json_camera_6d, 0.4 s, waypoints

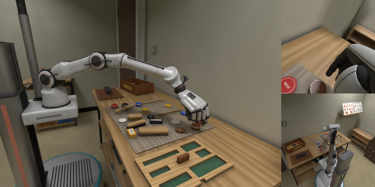R 314 153 800, 19 88 44, 63 23 -74, 39, tips 22 23 177, 22 103 178, 9 62 105, -14 57 93, -30 55 84. Base. Camera 440, 1 -96 -29
{"arm": {"position": [0.314, 0.153, 0.800], "rotation": [0.750, -0.417, 0.513, 0.633, 0.230, -0.739], "gripper": 0.039, "thumb": [0.022, 0.023, 0.177], "index": [0.022, 0.103, 0.178], "middle": [0.009, 0.062, 0.105], "ring": [-0.014, 0.057, 0.093], "little": [-0.030, 0.055, 0.084]}, "base": [0.000, 0.000, 0.000]}

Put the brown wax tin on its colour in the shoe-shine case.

{"arm": {"position": [0.321, 0.159, 0.812], "rotation": [0.744, -0.432, 0.510, 0.638, 0.229, -0.735], "gripper": 0.038, "thumb": [0.021, 0.026, 0.177], "index": [0.022, 0.107, 0.178], "middle": [0.009, 0.062, 0.106], "ring": [-0.015, 0.057, 0.094], "little": [-0.030, 0.055, 0.085]}, "base": [0.000, 0.000, 0.000]}
